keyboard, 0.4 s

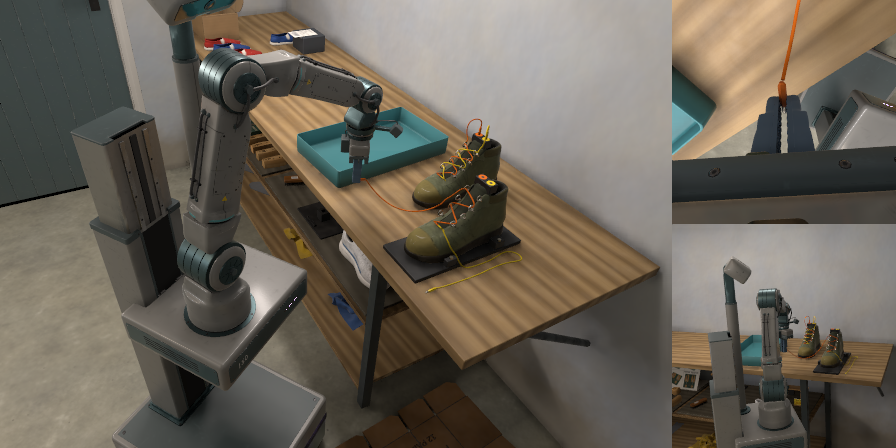R 79 705 1079, -1 100 1, -4 1 -100, 5. Base. Camera 820, 2 62 78, 100 -4 0

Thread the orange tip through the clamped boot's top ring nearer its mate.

> d51 f53 s60 q23 x5
